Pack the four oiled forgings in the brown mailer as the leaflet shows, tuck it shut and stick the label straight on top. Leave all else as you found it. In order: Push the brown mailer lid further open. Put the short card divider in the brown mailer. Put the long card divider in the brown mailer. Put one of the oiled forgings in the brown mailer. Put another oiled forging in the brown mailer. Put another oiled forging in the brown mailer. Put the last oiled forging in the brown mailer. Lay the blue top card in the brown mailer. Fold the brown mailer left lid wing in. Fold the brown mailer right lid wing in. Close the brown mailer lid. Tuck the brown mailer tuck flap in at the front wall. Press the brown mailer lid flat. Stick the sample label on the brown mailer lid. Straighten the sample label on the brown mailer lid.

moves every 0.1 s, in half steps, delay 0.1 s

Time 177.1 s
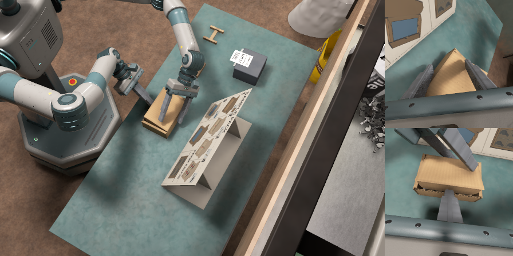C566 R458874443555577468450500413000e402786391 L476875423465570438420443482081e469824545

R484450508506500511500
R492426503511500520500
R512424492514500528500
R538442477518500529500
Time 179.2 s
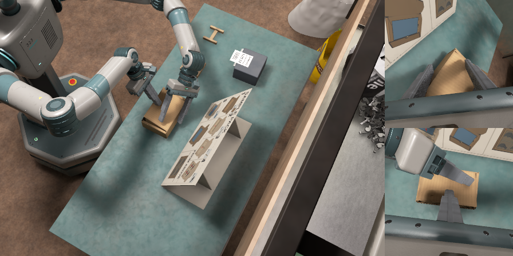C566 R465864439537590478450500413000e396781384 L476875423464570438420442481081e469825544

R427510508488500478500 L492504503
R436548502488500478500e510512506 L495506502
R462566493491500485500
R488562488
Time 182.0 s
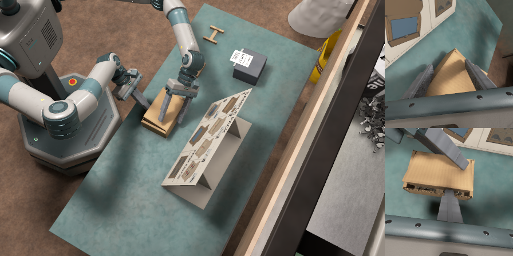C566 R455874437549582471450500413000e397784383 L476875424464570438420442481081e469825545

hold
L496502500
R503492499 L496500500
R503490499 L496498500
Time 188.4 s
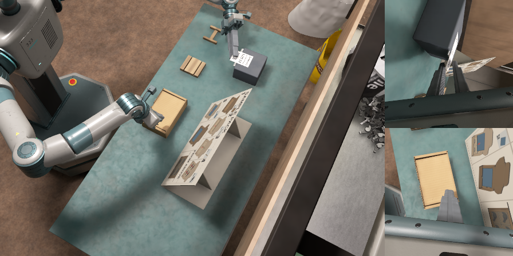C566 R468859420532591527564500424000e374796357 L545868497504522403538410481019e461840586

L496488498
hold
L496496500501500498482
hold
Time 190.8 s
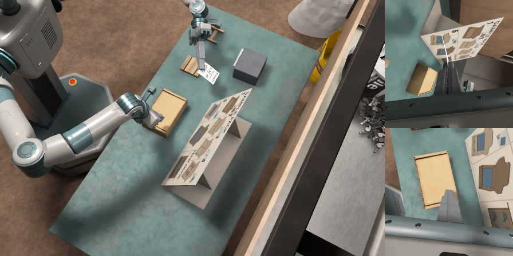C566 R468859420532591527564500424000e374797357 L506852468503523403537410480000e455830604

L370498411498504499500
L371502409
L373516410500504500500
L376528413
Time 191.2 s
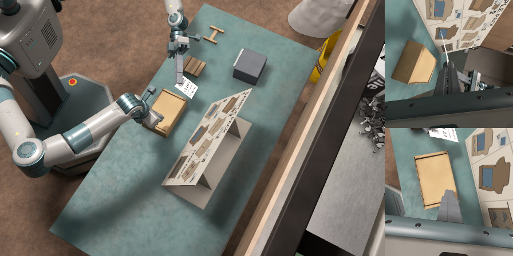C566 R468859420532591527564500424000e374797357 L483853452501522402537409480000e458826600

L388540425
L408542440500502500500
L442530463
hold
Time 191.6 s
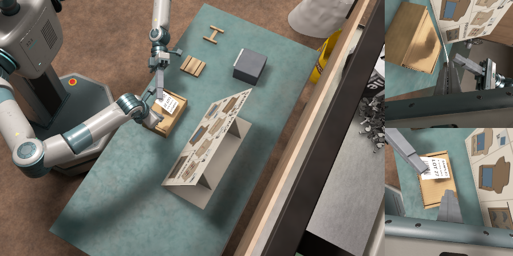C566 R468859419532591527564500424000e374797357 L465860439500522402537409480000e463820588

L491502496
hold
hold
hold
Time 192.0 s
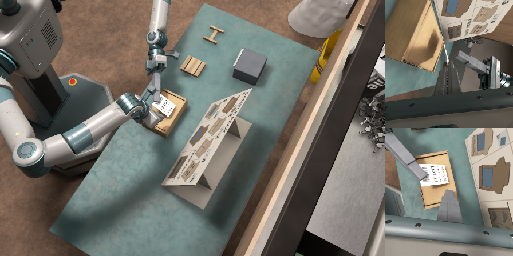C566 R468859420532591527564500424000e374797357 L463861438500522402537409480000e464820585

hold
hold
L499498502
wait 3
L496512498500502500500
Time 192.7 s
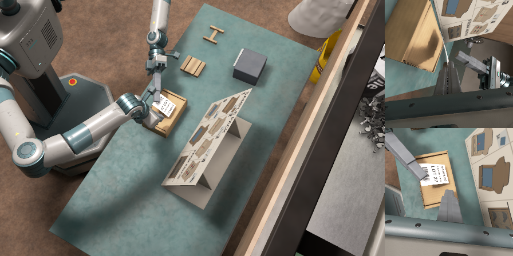C566 R468859420532591527564500424000e374797357 L463861438500522402537409479000e464820585

R501498503 L495526496
R512504518500498500500 L495534496
R528508538 L497532497
R541514556 L497532501
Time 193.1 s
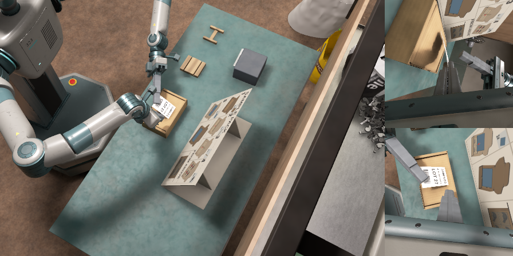C566 R469859420532591527565500424000e375797357 L463864438499522402537409479000e464824585

R549520564e566504554 L497530501
R543538557 L497520501
R532554542
R517562522
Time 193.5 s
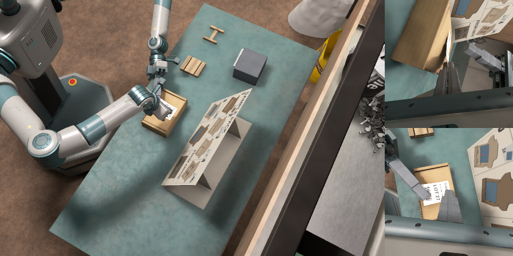C566 R477864430532591528565500424000e385798365 L463870438499522402537409479000e463830585

R505556509
R499534502
R497514501
hold
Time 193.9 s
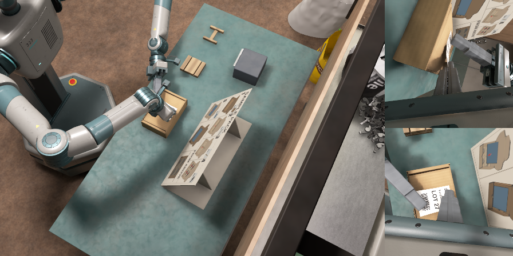C566 R480873433532591528565500424000e388803367 L463870438499522402537409479000e463830585

R498508499
hold
L496498500500502500513
L496496500
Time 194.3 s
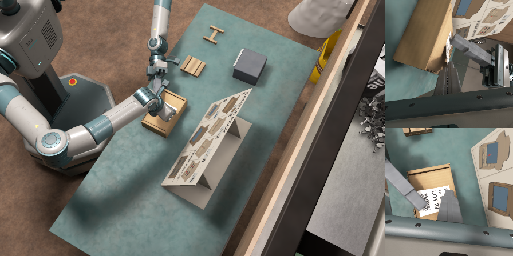C566 R480873433532590528565500424000e388803367 L463870438499522402537409479000e463831585

L496496505
L487498521
L478498543
L474494567
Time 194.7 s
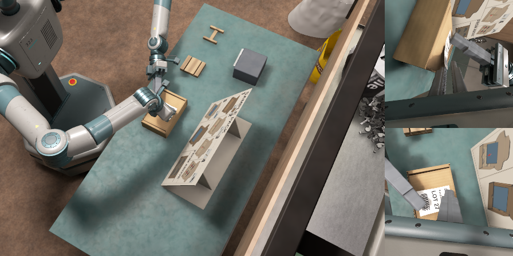C566 R480873433532590528565500424000e388803367 L462870439499522402537409479013e463831586

R498506499 L476488583
R498494499 L482480599501502498500
R495480502 L491472609504504495500
R472476516 L508464605508510486500
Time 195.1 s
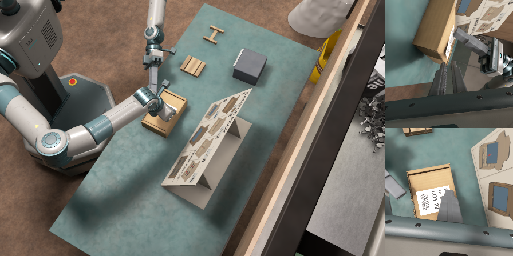C566 R480873433532591528565500424000e388803367 L458868453499522402537409479013e457830600

R447482528 L521458595514516478540
R451508523 L531458580519520471540
R473526513 L539460568521522470540
R490526502 L544464562522522468514
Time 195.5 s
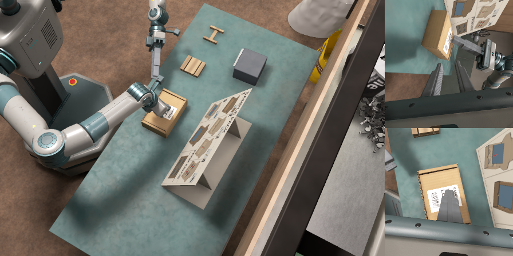C566 R474871437532591527565500424000e386800365 L461862470494529405524408470047e449823616

R498512499 L544464562522522468500
R498492499 L542464561522522468500
R493478501 L537468557521520472500
R470474514 L526476537512514481500
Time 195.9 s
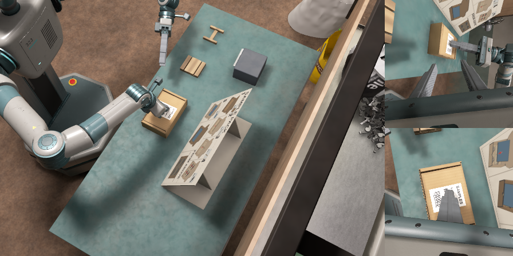C566 R473873437532591528565500424000e386802365 L469856482489543410501410456061e445815620

R451484525e486478492 L512486518506506490500
R454508522 L500494504
R473528513
R490528502
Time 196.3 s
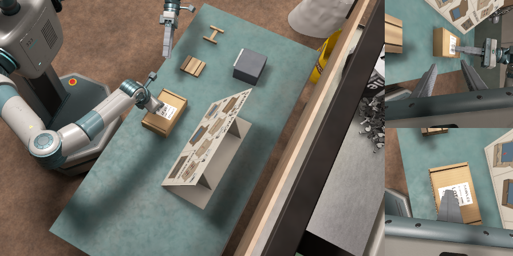C566 R467871441533590527565500424000e384799364 L473853487488549414490413452061e444813621

hold
hold
hold
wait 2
L499500497
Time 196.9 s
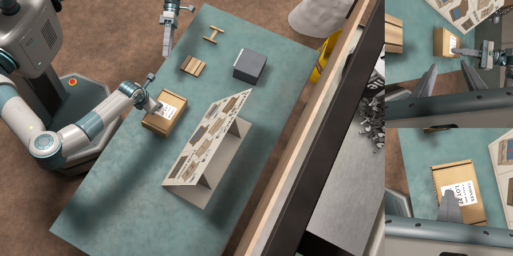C566 R466874441532590528565500424000e384800364 L473853487488549414491413451061e444813621

hold
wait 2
R493472491500504500500 L496498498
R486442477499508502500
R466422440499518502500
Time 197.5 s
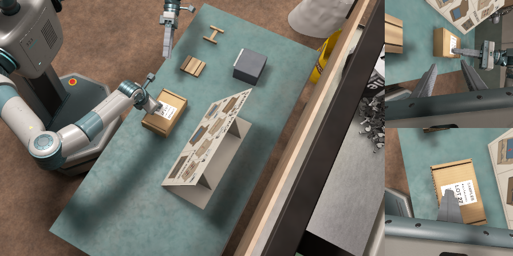C566 R466872440532591527564500423000e384800363 L473854486488549414491413451061e445813621

R443428403499528502500
R429448375499536502500e398466438
R425464364499540502500
R425474362499540502500
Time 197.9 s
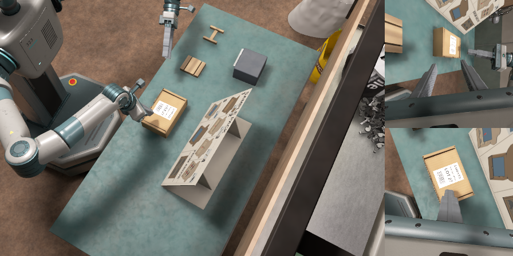C566 R456860423536591521550500413000e370793355 L473853486488549414491413452061e444813621

R424480360499540502540
R424480360500540500540e379504452
R425478362498540499540e379504458
R431476376498536499520e392508468
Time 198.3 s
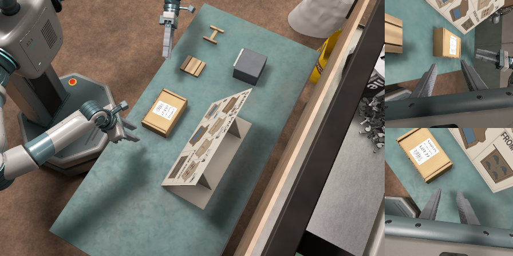C566 R443856399540591512527500404055e348792345 L473853486488549414491413451061e444813621

R441476397501532498500e410508477
R462484434500520500500e445510486
R481492468e476504494
hold
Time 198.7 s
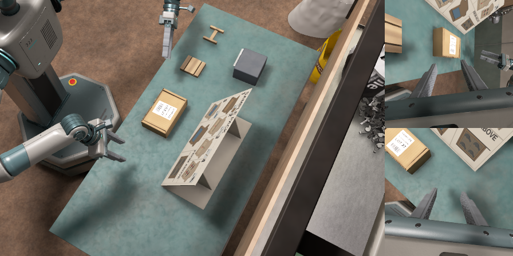C566 R434853382542590505510500401060e331793340 L473853486488549414491413451061e444813621

hold
hold
hold
hold
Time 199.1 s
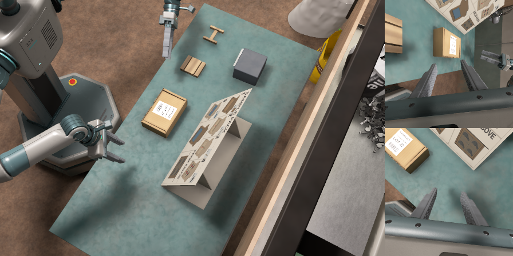C566 R434853381542591504510500400060e330793340 L473853486488549414491413451061e445813621

hold
hold
hold
hold
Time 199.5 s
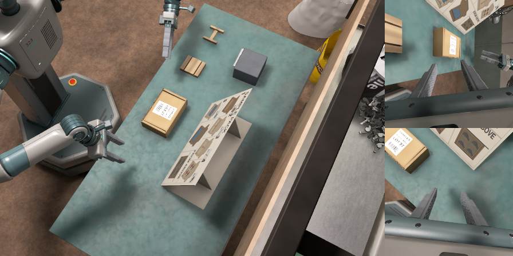C566 R434853381542591504510500400060e330793340 L473853486488549414491413451061e445813621

hold
hold
hold
hold
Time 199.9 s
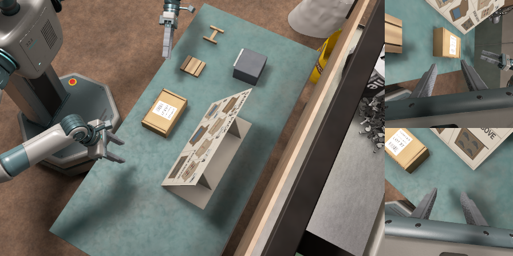C566 R434853381542591504510500400060e330793340 L473853486488549414491413451061e445813621

done
